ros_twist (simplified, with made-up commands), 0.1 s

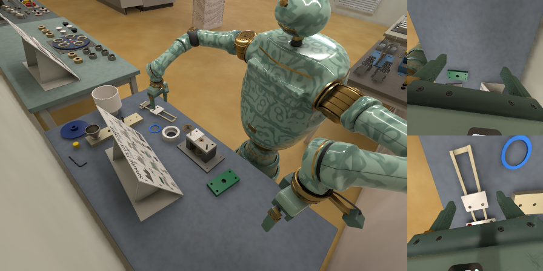R 448 -442 88, -1 0 -100, 91 41 0, 83. L 435 389 329, 0 1 -100, 100 0 0, 110. Base. Camera 730 436 792, -39 -57 -73, -86 50 7

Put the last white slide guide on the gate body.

right_twist: {linear: {x: 0.020, y: -0.104, z: -0.107}, angular: {x: 0.02, y: 0.02, z: 0.05}}
right_gripper: {position: 0.083}
left_twist: {linear: {x: 0.000, y: 0.000, z: 0.000}, angular: {x: 0.00, y: 0.00, z: 0.00}}
left_gripper: {position: 0.110}
cmd_vel: {linear: {x: 0.000, y: 0.000}, angular: {z: 0.00}}
